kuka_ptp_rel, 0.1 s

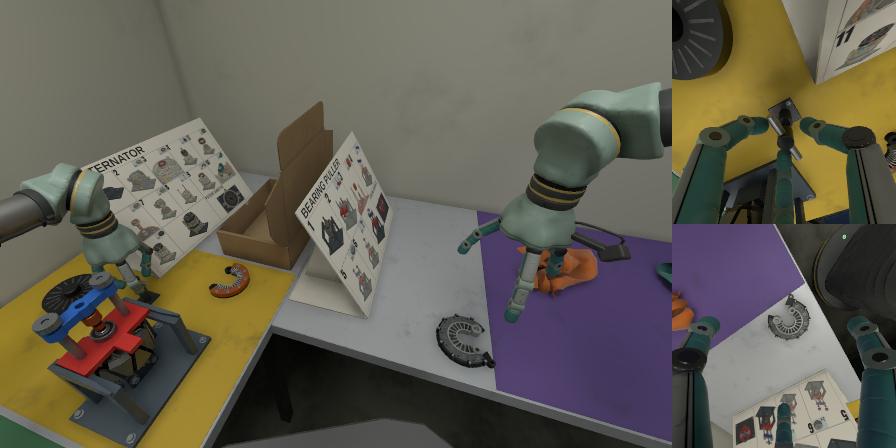R joints -24 134 16 120 -78 70 108, 392 -344 1028, 0 0 -100, 0 100 0, 142, tips 0 -82 147, 71 41 147, -71 41 147. L joints 91 42 -101 64 -115 98 -35, 603 368 890, 0 0 -100, 90 -44 0, 39, tips 0 28 147, 24 -14 147, -24 -13 147. Torso joints 343. Base. Camera 111 -13 1390, 78 -12 -62, -15 -99 0

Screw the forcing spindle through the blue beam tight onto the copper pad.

L: GRIP(20.0)
L: SET_thumb({thumb_x 0.0, thumb_y -8.0, thumb_z 0.0})
L: SET_index({index_x -7.0, index_y 4.0, index_z 0.0})
L: SET_middle({middle_x 7.0, middle_y 4.0, middle_z 0.0})
